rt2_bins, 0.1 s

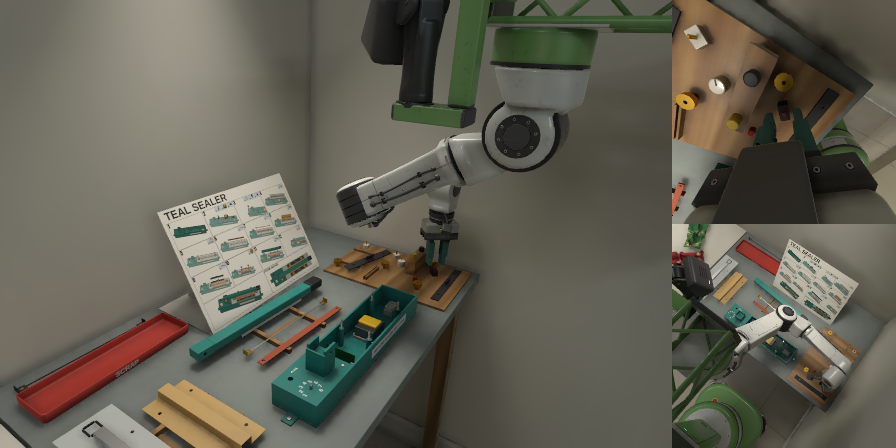R 565 -367 55, 0 0 -100, -77 -64 0, 27. Base. Camera 208 762 617, 49 -79 -37, -84 -54 3

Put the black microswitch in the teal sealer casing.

0 128 128 123 128 128 128 182 128 128 128
